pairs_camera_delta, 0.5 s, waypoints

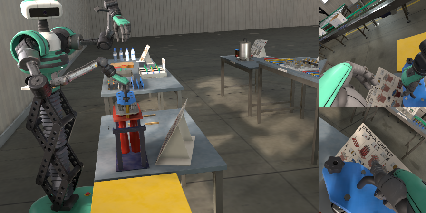R -207 -63 1787, -4 92 38, 98 -5 20, 0, tips 54 100 78, 22 49 69, 5 49 62, -12 47 62, -29 45 72. L -212 -370 1798, 5 96 28, -63 -19 75, 46, tips 15 -16 124, 24 -77 125, 6 -78 125, -10 -40 66, -22 -40 59. Base. Camera 799, -5 -96 -28

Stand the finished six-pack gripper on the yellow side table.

R: position x=-2 y=-18 z=-5 rotation rx=-1.0 ry=+0.7 rz=-1.9 index index_x=+0 index_y=+1 index_z=-2 middle middle_x=+0 middle_y=+0 middle_z=-2 ring ring_x=+0 ring_y=+0 ring_z=-2 little little_x=+0 little_y=+0 little_z=-1 | L: position x=-1 y=-1 z=+0 thumb thumb_x=+0 thumb_y=+0 thumb_z=+0 index index_x=-1 index_y=+0 index_z=+0 middle middle_x=+0 middle_y=-1 middle_z=+0 ring ring_x=+0 ring_y=+0 ring_z=-1 little little_x=+0 little_y=+0 little_z=+0 | base forward=+0 left=+0 turn_left=+0.0
